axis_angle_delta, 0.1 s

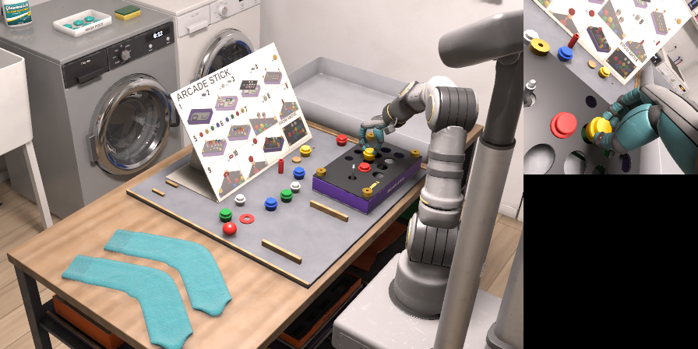R 386 -314 98, 0 0 -100, 99 -17 0, 18, tips 13 24 104, 17 55 105, 4 54 105. Base. Camera -305 1063 1023, 50 -66 -55, -79 -61 1

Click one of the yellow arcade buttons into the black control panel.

position: 0.0 0.0 -0.2; rotation: -0.43 -0.90 0.00 0.6; gripper: 0.3; thumb: 0.1 1.3 -0.4; index: -0.1 -0.9 -0.3; middle: 0.0 -0.4 -0.2
base: 0.0 0.0 0.0
